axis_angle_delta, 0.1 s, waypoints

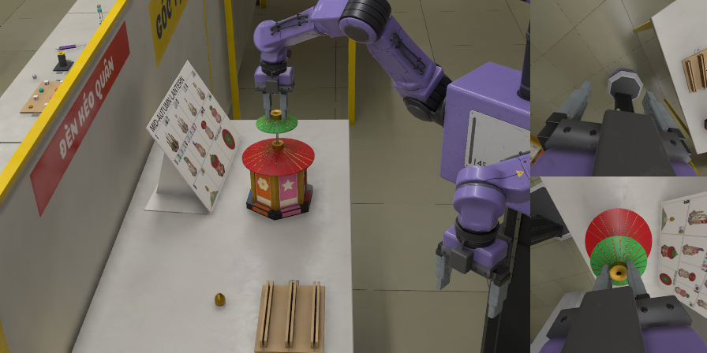R 221 -613 275, 0 0 -100, 60 -80 0, 30. L 528 180 327, 0 0 -100, 0 -100 0, 94. Base. Camera 1454 718 1239, -56 -63 -54, -73 69 -5

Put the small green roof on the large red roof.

right position: 0.0 -0.1 -0.9; rotation: -0.95 0.32 -0.03 0.2; gripper: 2.5
left position: 0.0 0.1 0.0
base: 0.0 0.0 0.0
